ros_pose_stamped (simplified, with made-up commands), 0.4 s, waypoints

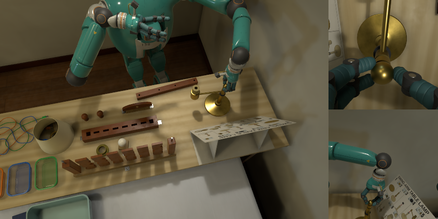R 389 -53 546, 57 82 -7, 79 -52 32, 126, tips 0 -75 146, 12 74 147, -12 74 147. L 583 194 218, -1 0 -100, -95 31 1, 19, tips 0 19 145, 12 -17 146, -12 -17 146. Base. Camera 983 -357 1217, -38 20 -90, 45 89 0
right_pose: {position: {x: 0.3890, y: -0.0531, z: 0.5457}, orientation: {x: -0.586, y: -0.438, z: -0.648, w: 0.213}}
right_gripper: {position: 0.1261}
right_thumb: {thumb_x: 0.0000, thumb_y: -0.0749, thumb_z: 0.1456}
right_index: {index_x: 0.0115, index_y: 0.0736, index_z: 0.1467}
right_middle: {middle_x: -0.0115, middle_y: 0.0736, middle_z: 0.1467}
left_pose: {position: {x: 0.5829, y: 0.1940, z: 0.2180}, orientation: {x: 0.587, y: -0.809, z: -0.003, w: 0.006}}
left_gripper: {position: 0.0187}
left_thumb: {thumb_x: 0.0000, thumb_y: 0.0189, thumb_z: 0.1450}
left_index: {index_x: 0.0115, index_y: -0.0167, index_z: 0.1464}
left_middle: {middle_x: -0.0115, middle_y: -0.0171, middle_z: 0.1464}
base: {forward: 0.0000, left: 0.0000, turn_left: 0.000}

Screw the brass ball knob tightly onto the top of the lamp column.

right_pose: {position: {x: 0.3892, y: -0.0531, z: 0.5454}, orientation: {x: -0.586, y: -0.438, z: -0.648, w: 0.213}}
left_pose: {position: {x: 0.5817, y: 0.1931, z: 0.2164}, orientation: {x: 0.736, y: -0.677, z: -0.001, w: 0.010}}
left_gripper: {position: 0.0252}
left_thumb: {thumb_x: 0.0000, thumb_y: 0.0225, thumb_z: 0.1450}
left_index: {index_x: 0.0115, index_y: -0.0205, index_z: 0.1466}
left_middle: {middle_x: -0.0115, middle_y: -0.0212, middle_z: 0.1467}
base: {forward: -0.0001, left: 0.0000, turn_left: 0.000}
